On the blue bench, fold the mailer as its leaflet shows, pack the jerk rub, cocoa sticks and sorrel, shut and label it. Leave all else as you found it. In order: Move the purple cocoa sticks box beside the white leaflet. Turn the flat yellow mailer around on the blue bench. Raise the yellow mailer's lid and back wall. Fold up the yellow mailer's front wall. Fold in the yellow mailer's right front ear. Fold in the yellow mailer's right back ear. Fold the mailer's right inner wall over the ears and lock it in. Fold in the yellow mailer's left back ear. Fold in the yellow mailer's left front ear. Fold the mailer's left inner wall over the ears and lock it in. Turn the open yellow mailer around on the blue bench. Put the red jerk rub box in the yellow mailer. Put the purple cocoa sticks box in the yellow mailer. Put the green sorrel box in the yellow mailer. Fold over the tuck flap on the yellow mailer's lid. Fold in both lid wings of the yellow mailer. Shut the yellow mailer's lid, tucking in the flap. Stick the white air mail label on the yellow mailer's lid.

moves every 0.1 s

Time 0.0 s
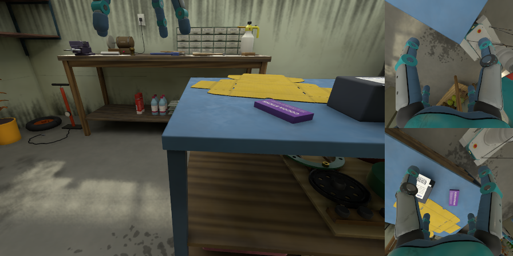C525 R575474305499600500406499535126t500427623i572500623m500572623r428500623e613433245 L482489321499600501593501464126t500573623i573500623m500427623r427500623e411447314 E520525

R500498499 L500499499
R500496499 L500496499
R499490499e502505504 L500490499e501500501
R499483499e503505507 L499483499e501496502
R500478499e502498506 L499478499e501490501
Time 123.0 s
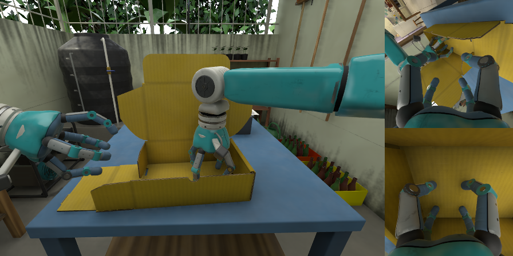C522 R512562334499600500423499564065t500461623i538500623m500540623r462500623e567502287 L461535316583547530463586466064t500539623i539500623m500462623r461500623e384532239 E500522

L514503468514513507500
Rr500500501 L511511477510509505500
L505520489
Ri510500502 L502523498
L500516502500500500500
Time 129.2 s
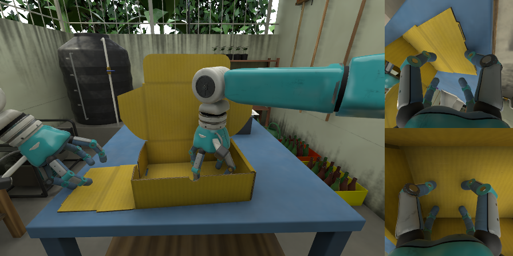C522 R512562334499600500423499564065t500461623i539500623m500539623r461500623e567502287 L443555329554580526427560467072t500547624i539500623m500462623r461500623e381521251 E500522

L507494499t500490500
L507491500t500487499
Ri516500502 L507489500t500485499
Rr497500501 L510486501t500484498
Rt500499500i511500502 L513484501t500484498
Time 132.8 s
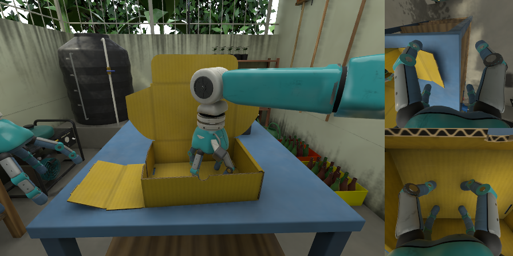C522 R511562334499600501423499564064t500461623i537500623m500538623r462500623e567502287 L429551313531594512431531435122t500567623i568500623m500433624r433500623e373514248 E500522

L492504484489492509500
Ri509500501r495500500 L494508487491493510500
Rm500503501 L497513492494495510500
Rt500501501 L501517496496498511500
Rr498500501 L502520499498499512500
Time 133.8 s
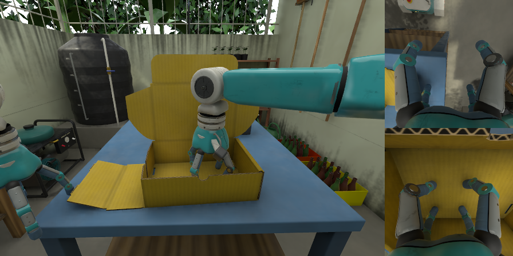C522 R512562334499600501423499564065t500461623i542500623m500539623r458500623e567502287 L426561307504600500435503424122t500568623i568500623m500432624r433500623e376515252 E500522

Ri503500502m500503500r505500500 L505499501500500498500
Rm500502500 L513496502500500495500
Ri501500502 L519494502501500493500
Rm500501500r505500500 L522493502501500491500m500498499
Ri500500502r506500500 L526491501500501488500
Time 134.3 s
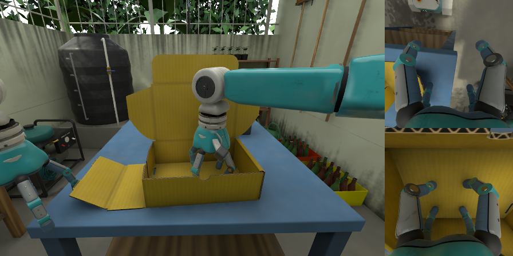C522 R512562334499600500423499564066t500462623i542500623m500540623r459500623e567502287 L431559307511599502436508423116t500568623i568500623m500439625r433500623e378516253 E500522

Ri501500501m500500499r506500499 L525488502501502483500m500491497
Rm500499500 L524486502503502484500m500490496
Rt500500499i502500501 L524484503506502489500m500491497
Ri502500502 L526483504509501494500
Rm500498501r498500501 L527484504511501497500
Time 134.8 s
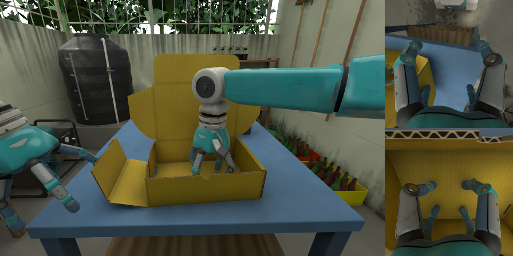C522 R512562334499600500423499564066t500461623i539500623m500541623r465500622e567502287 L446551308535593511440531426124t500568623i568500623m500431623r433500623e379519251 E500522

Rr497500501 L528487505513501498500
Rr496500501 L529492505513501499500m500497499
Rm500498500 L530496505513501499500m500498499
Rt500500501r495500501 L530498506513501499500
Rm500497500 L528501506511501499500m500501500
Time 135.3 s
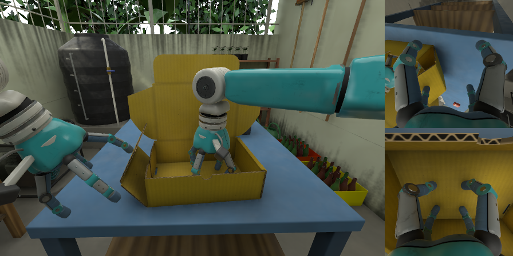C522 R512562334498600500423499564065t500462623i538500623m500540623r464500623e567502287 L461546311538586532440550437126t500568623i568500623m500428621r433500623e385524253 E500522

Rr494500501 L526505505509501499500m500502501
L525508505507501499500m500503501
Rt500499500r494500501 L525509505507501499500m500505502
Ri504500502m500497500 L520507504505501499500m500506503
Rr494500501 L509504502502500500500m500507503
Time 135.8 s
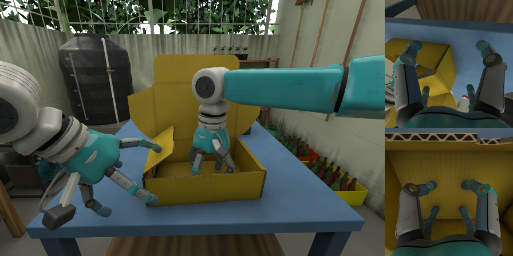C522 R512562334499600500423499564065t500462623i538500623m500540623r462500623e567502287 L474549313541580544441560446126t500568623i568500623m500427621r433500623e393529254 E500522

Lm500508503
Rm500497500
Rm500497500r494500501 Lm500508502
L500501502500501499500t500492500i492500499m500512501r509500500
Ri505500502 L502502504501502497500t500488500i489500500m500514501r512500500
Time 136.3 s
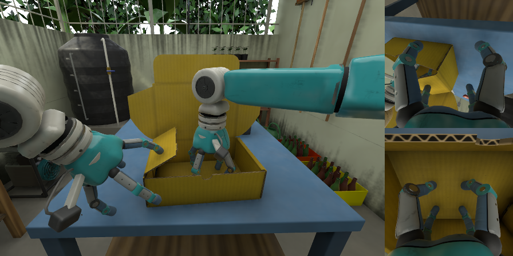C522 R512562334499600500423499564065t500461623i538500623m500539623r462500623e567502287 L475549314542579545441561447122t500566623i566500624m500431623r434500623e394530254 E500522

Rm500497500 L502503506502503496500t500489500i489500500m500514501r512500500
Rr493500501 L503503507503503496500t500493500i495500500m500513501r505500500
L503503507503503496500t500496500i496500500m500507501r504500500
Ri506500502m500497500 L503503507503503495500i497500500m500507501
L503502507503503495500t500502500i497500500m500507501
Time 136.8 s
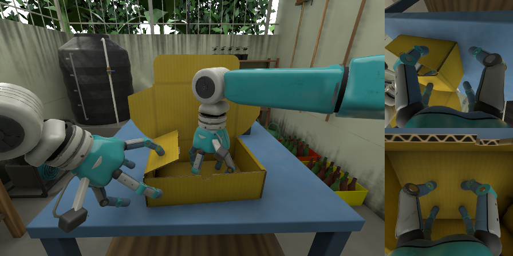C522 R512562334499600500423499564064t500461623i538500623m500539623r461500623e567502287 L477550317552571547445570455099t500554623i555500623m500442623r446500623e393531251 E500522

L503501508502503496500t500500501
L504501508502503496500i494500500m500507501r506500500
Ri507500502 L504501508502503495500t500488500i480500499m500520500r520500499
Rt500499501i507500503 L504501507502504495500t500478498i467500495m500533496r532500495
L504501507502504496500t500501499i505500500m500499500r494500500
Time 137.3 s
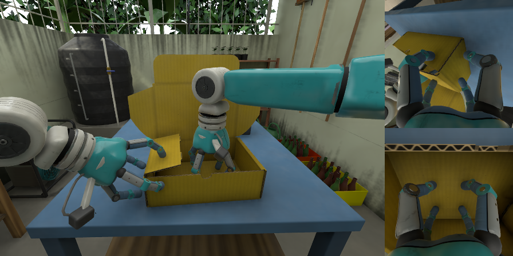C522 R512562334499600500423499564063t500461623i538500623m500537623r460500623e567502287 L480550319562563546449577462068t500540623i540500623m500459623r468500621e392531250 E500522

Ri508500503 L502501507502502497500i513500500m500492500r484500501
Rm500501500r496500501 Li517500500m500485500r478500501
Rm500502500r497500501 Li510500499m500490499r490500500
Ri509500502 Li502500499m500494499
Rt500499500r498500501 Li498500500r499500500
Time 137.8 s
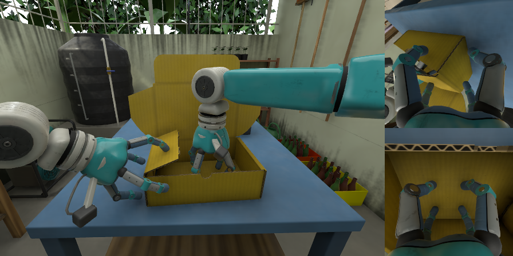C522 R512562334499600500423499564064t500461624i537500623m500538623r459500623e567502287 L480550321564561547450579464097t500553623i555500623m500443622r447500623e392531250 E500522

Rm500501500 Lm500499500
Ri510500502 Lm500501501
Rr499500501 Lt500496500i495500500m500501501r504500500
L502500501497499502500t500489500i488500500m500502501r512500500
Rr499500501 L504501501494498504500i488500500
Ri510500502 L505502501492497505500i488500500r512500500
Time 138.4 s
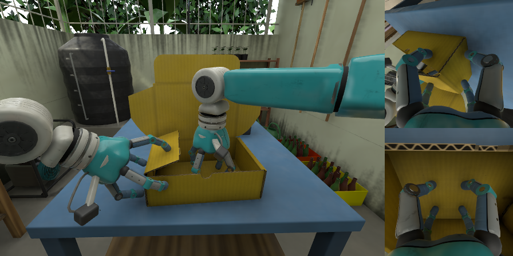C522 R512562334499600500423499564064t500461624i538500623m500538623r460500623e567502287 L481551321562564546450577461091t500546623i548500623m500442623r453500623e393531252 E500522

Rr499500501 L505502502492497505500t500497500i501500500r512500500
Rt500500499r500500501 L505502502492496506500t500498500i503500500r512500500
Ri511500501 L505502502492496506500t500490500r500500499
L505503502490497506500t500489500r500500499
L504504501488498507500t500494500i499500500r502500499
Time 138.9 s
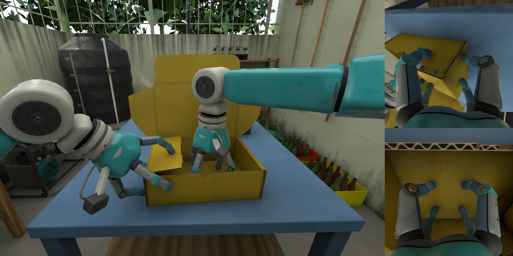C522 R512562334499600501423499564064t500461623i539500623m500538623r461500623e567502287 L482552320551577538445564446082t500537623i548500623m500442623r460500623e398529259 E500522

L503503500488498508500t500497499i488500499m500513501r511500498
Ri510500502r500500501 L503503500488497508500i487500499
Rr500500501 L502503500489497508500
Rr499500500 L501504500491497509500t500498499m501507500
Rr499500500 L500504499493497510500i491499500m501504500r507500499
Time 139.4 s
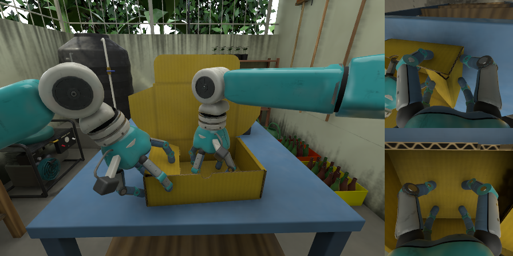C522 R512562334499600501423499564065t500461623i539500623m500538623r461500623e567502287 L482553320537590525440543433073t500535622i545500622m500449623r465500622e405525267 E500522

Rr499500500 L500504499495497510500m501503500r504500500
Rr500500501 L499503500496497511500t500498500m500505501r505500500
Rr500500501 L498503500496497511500t500498500i492500500m500507501r506500499
L498503499497498511500t500497499i492500499m500508500r506500498
L498503498498498510500t500492498i485500497m500514498r511500497
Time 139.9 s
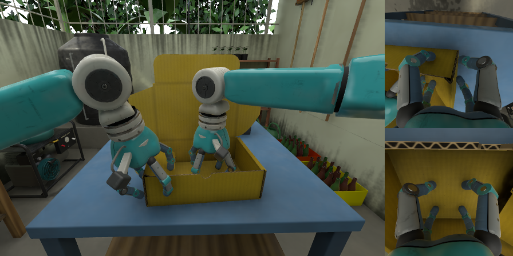C522 R512562334499600501423499564065t500461623i539500623m500538623r461500623e567502287 L482555319521596519437528428068t500532622i541500623m500451624r470500622e411521273 E500522

L498502498499498509500t500491498i484500497m500515498r512500497
Ri509500502m500501500 L498502497499498508500t500491499i484500497m500515498r512500497
Ri509500503 L497501498499499506500t500493499i485500497m500513498r512500497
Lt500495499i486500497m500511498r510500497
Rr501500500 L499500501t500491498i482500495m500515496r514500495
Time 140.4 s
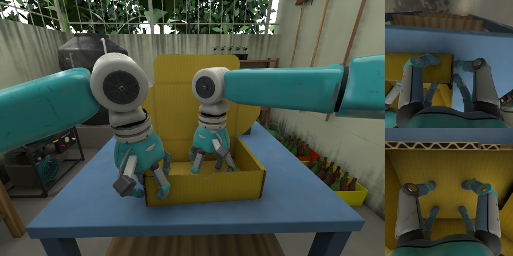C522 R512562334499600501423499564065t500461623i539500623m500539623r461500623e567502287 L481556317507598518435518426044t500521620i531500621m500465622r481500620e414520275 E500522

R500500501500500500500 L500500501t500491497i481500494m500515496r514500494
L500499501i480500493r514500494
Lt500494497i480500493m500513496r515500493
R499501498i505500501 Lt500494497m500514496r515500493
Ri504500501 Lt500493497i480500492m500515495r516500492
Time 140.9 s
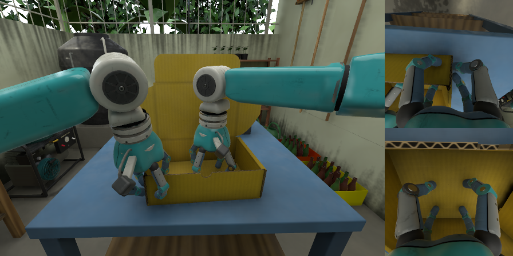C522 R512562334498600500423499564065t500461623i542500625m500539623r461500623e567502287 L481556316507598518435518426033t500516619i527500621m500470621r484500620e414520275 E500522

Ri504500500 Lt500493496i479500491m500516494r517500491
R500502498i504500500 Lt500492496i478500490m500517494r518500490
R500508497500500498500i504500500 L501499500500499502500t500495498i483500493m500513496r513500493
R501512496i504500500 L501498499500498504500t500499500i489500496m500506498r508500496
R501513496i504500501 Lt500503501i494500498m500501500r502500499
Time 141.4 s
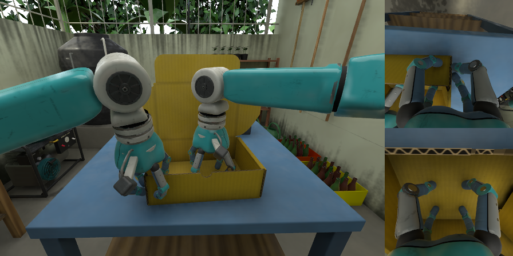C522 R512562334499600500423499564065t500461623i540500623m500539623r461500623e567502287 L481556316503598518435516426031t500514619i525500621m500470621r486500619e415519276 E500522

L500499500500499501500t500505502i499500500m500498501r499500501
R502512497500500498500i502500501m500498500 L500499500t500506502i502500501m500496501r496500502
Rt500505500i493500500m500492499r508500499 Lt500505502i506500501m500495501r496500501
Rt500510498i486500498m500485497r514500497 Lt500507503i501500502m500503502r490500503
R502512497t500513498i481500497m500481496r519500496 Lm500511501
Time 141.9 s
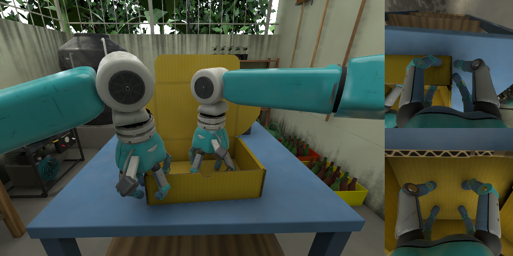C522 R511562334499600500423499564059t500462622i538500622m500535622r466500622e566502287 L481556316503598518435515425044t500522622i528500622m500465623r480500621e415519276 E500522

Rt500510499i485500498m500488498r512500498 Lt500504501m500513500
Rt500505500i493500500m500499500r501500500 Lm500514499
Rt500502501i502500502m500505502r495500502 Lm500513498r499500500
Rt500500501i505500502m500507502r493500502 Lm500513497
Rt500499501i507500502m500509502r493500502 Lm500513497
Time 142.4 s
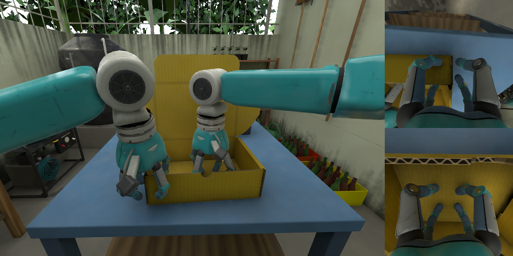C522 R512563333501600499423502564044t500467621i525500620m500524620r475500620e566502287 L481555316503598518435516425042t500526623i526500623m500470625r474500623e415519276 E500522

Rt500503501i502500502m500503502r498500501 Lt500499500i498500500r502500500
Rt500512498i490500498m500490498r511500497 L498501500499503501500t500496499i493500498m500513496r507500498
Rt500523493i476500490m500476490r525500489 L498501499499506501500t500487495i481500492m500524489r519500492
Rt500531487i467500480m500467480r534500479 L497501498500508500500t500480490i471500484m500534481r528500484
Rt500525489i472500482m500472482r528500482 L499501498500509499500
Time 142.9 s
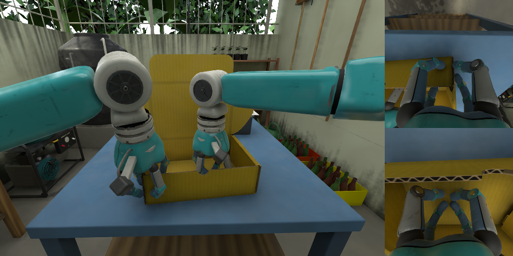C522 R512564333501600499423501564008t500486615i508500613m500507613r493500612e566503286 L480556315504598518430515430025t500517620i517500620m500479622r478500622e414519276 E500522

Rt500515494i482500489m500482489r517500490 L500500498500510500500t500495497i488500494m500518491r518500492
Rt500509498i483500490m500482490r517500491 L501498498500510500500t500504502i500500501m500506497r506500498
R500494499t500509497i482500488m500481488r518500489 L501498498500510500500t500508503i505500502m500502499r502500499
R500484499t500511495i480500486m500480486r519500487 L501498498500509500500t500508504i507500503m500500499r501500500
R499476500501499501500t500513493i479500484m500478484r521500485 L501499499500507500500t500506503i510500504m500496502r496500502
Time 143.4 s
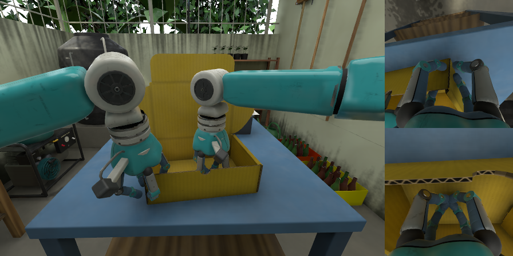C522 R512562333501600500423500564000t500493615i505500615m500506615r495500615e567502286 L480556314506598517419515444026t500519621i516500620m500480622r481500621e412518275 E500522

R498473500502496502500t500487508i513500508m500513508r487500509 Li507500503m500496502r495500502
R498481500502494502500t500492507i507500507m500508508r491500508 Lm500497502r496500502
R500492500t500494506m500506506r493500507 Lt500501501r497500502
R500498499t500500502i500500503m500500503r500500503
Rt500504501i497500501m500497501r503500501 L499499499
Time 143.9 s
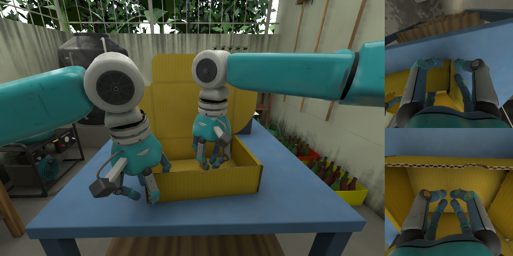C522 R511555333498600502419497559015t500485623i512500623m500513623r487500623e570500287 L480556314507598517417515446035t500523623i523500623m500475624r475500624e412517276 E500522

Rt500505500i496500500m500495500r505500500 Lm500502499
Rt500505500 Lr501500499
R500498499t500510495i486500492m500485492r515500492 L500499499m500503499
R498492501503492503500t500502500i499500500m500498500r501500500 Lm500504499r502500499
R496485503506483507500t500503498i495500497m500495497r506500497 L500499498r502500499
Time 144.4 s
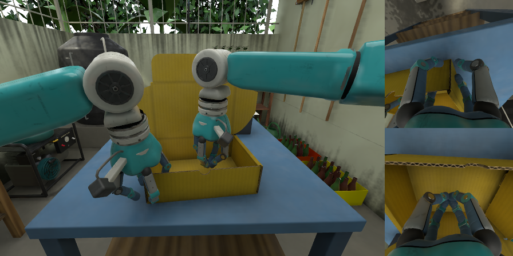C522 R511553334496600504417495555002t500492622i507500622m500507622r493500622e571499287 L480556314507598517417515446035t500523623i523500623m500475624r475500624e412517276 E500522

R495483504508476509500t500502499i497500499m500496498r504500498 Lm500505499r503500499
R493485505510472510500t500501500i500500501m500500501r499500500 L500499498
R492486505510471510500t500500501i501500501m500500501 Lr503500499
R492486505510470510500 Lm500505498r503500499
R492486505510470511500 Lr503500499
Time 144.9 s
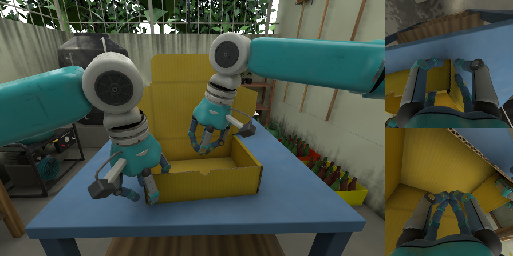C522 R507546337474596514404473506005t500491624i509500623m500509624r491500623e580499287 L480556314507598517417515446034t500523623i523500623m500476624r476500623e411518275 E500522

R492486505511470511500r501500500 Lr503500499
R492487505511470511500 Lr503500499
R491486505510470511500 Lr503500499
R489488504510472512500
R485489503510475514500 Lr503500499
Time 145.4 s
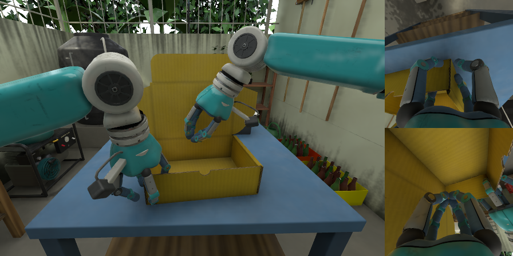C522 R501539340447584510424458450005t500491624i509500623m500509624r491500624e583500286 L480556314507598517417515446033t500523623i523500623m500477623r477500623e411518275 E500522

R475493501509483519500
R464497498507491525500
R459502495505496524500 Lr504500499
R460505495503499520500
R464507496502500512500
